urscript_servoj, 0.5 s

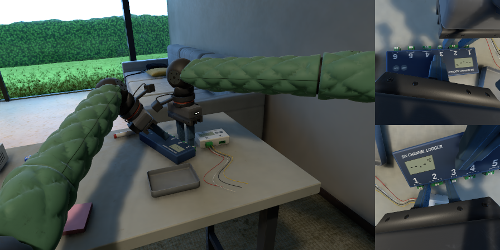R joints 80 -1 -82 44 76 -88 -68, 999 120 29, 0 0 -100, 93 37 0, 35. L joints 63 26 -49 57 91 -80 -65, 1030 181 46, 7 -65 -76, -99 -10 0, 0. Torso joints 614. Camera 356 304 372, 88 -26 -40, -31 -95 -5
servoj([1.3893, -0.0103, -1.4247, 0.7618, 1.3311, -1.5319, -1.1818]) # right
rq_move(174) # right
servoj([1.1065, 0.4532, -0.8593, 0.9978, 1.5858, -1.3909, -1.1372]) # left
rq_move(255) # left
set_torso([0.614])

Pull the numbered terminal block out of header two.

servoj([1.3898, -0.0154, -1.4249, 0.7510, 1.3315, -1.5325, -1.1873]) # right
rq_move(255) # right
servoj([1.0979, 0.4461, -0.8658, 0.9758, 1.5770, -1.3881, -1.1511]) # left
rq_move(254) # left
set_torso([0.613])
